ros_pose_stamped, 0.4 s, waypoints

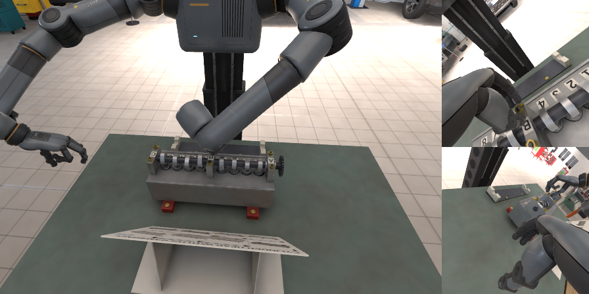R 474 -461 184, 1 0 -100, -34 94 0, 72, tips 17 2 124, 28 91 125, 6 91 125, -13 40 67. L 391 0 197, 0 1 -100, 100 0 0, 19, tips 17 -29 124, 25 -64 124, 6 -65 125, -13 -40 67. Base. Camera 912 87 704, -72 -8 -69, -9 100 -2
right_pose: {position: {x: 0.4744, y: -0.4610, z: 0.1843}, orientation: {x: -0.172, y: 0.985, z: 0.000, w: 0.004}}
right_gripper: {position: 0.0722}
right_thumb: {thumb_x: 0.0166, thumb_y: 0.0023, thumb_z: 0.1238}
right_index: {index_x: 0.0276, index_y: 0.0909, index_z: 0.1247}
right_middle: {middle_x: 0.0056, middle_y: 0.0910, middle_z: 0.1246}
right_ring: {ring_x: -0.0131, ring_y: 0.0401, ring_z: 0.0669}
left_pose: {position: {x: 0.3913, y: -0.0005, z: 0.1975}, orientation: {x: -0.708, y: -0.706, z: -0.003, w: 0.004}}
left_gripper: {position: 0.0189}
left_thumb: {thumb_x: 0.0167, thumb_y: -0.0290, thumb_z: 0.1235}
left_index: {index_x: 0.0251, index_y: -0.0642, index_z: 0.1244}
left_middle: {middle_x: 0.0056, middle_y: -0.0647, middle_z: 0.1246}
left_ring: {ring_x: -0.0131, ring_y: -0.0401, ring_z: 0.0666}
base: {forward: 0.0000, left: 0.0000, turn_left: 0.000}

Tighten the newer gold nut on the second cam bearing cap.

right_pose: {position: {x: 0.4751, y: -0.4604, z: 0.1838}, orientation: {x: -0.171, y: 0.985, z: 0.000, w: 0.005}}
right_gripper: {position: 0.0718}
right_thumb: {thumb_x: 0.0167, thumb_y: 0.0026, thumb_z: 0.1237}
right_index: {index_x: 0.0280, index_y: 0.0908, index_z: 0.1246}
right_middle: {middle_x: 0.0056, middle_y: 0.0907, middle_z: 0.1245}
right_ring: {ring_x: -0.0132, ring_y: 0.0400, ring_z: 0.0664}
left_pose: {position: {x: 0.3891, y: 0.0013, z: 0.1975}, orientation: {x: -0.340, y: -0.940, z: -0.001, w: 0.001}}
left_gripper: {position: 0.0191}
left_thumb: {thumb_x: 0.0165, thumb_y: -0.0285, thumb_z: 0.1236}
left_index: {index_x: 0.0246, index_y: -0.0637, index_z: 0.1244}
left_middle: {middle_x: 0.0056, middle_y: -0.0647, middle_z: 0.1245}
left_ring: {ring_x: -0.0132, ring_y: -0.0400, ring_z: 0.0667}
base: {forward: 0.0000, left: 0.0000, turn_left: 0.001}
